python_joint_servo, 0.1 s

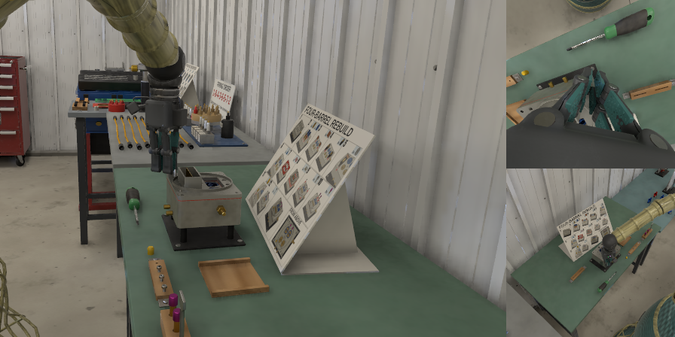R joints 127 47 53 128 -75 -70 -74, 568 -171 130, 0 -1 -100, 59 81 -1, 8. Torso joints 587. Base. Camera 447 -1247 413, 29 92 -26, 96 -28 6
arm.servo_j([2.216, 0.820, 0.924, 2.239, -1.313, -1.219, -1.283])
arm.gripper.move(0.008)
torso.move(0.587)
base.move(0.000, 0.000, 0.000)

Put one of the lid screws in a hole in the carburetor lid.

arm.servo_j([2.214, 0.822, 0.923, 2.241, -1.313, -1.215, -1.284])
arm.gripper.move(0.000)
